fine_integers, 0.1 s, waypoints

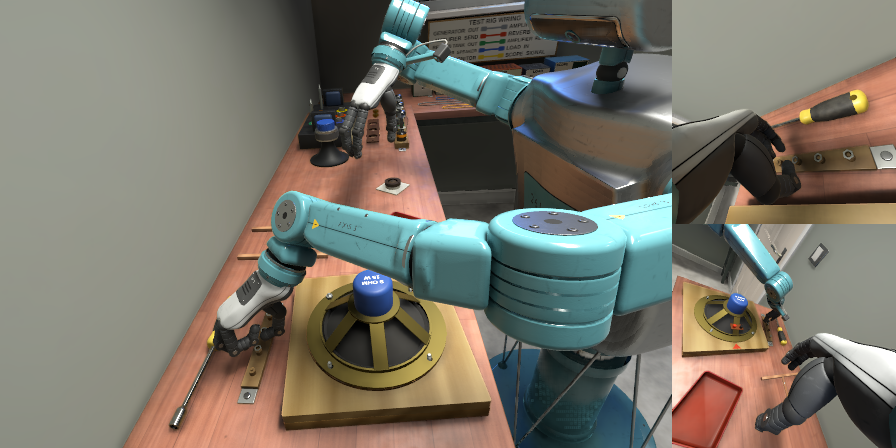R 459 -136 1063, 0 0 -100, 83 56 0, 81, tips 15 -1 124, 21 94 126, 4 95 126. L 701 144 871, 0 0 -100, -93 -36 0, 8, tips 18 -31 106, 18 -64 108, 6 -43 74. Base. Camera 575 529 1310, -3 -85 -53, -99 10 -10
45883,-13624,106336,14740,27730,-19,8074,1461,-126,12424,2102,9419,12551,431,9478,12554,70060,14379,87061,25910,-17762,12,778,1754,-3063,10636,1773,-6352,10776,582,-4330,7399,0,0,0

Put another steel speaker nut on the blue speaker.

45903,-13545,106296,14756,27745,20,8092,1473,-161,12434,2104,9458,12556,436,9558,12550,70110,14115,85607,25906,-17760,13,730,1753,-3079,10669,1755,-6362,10776,571,-4331,7390,-2,-7,-2
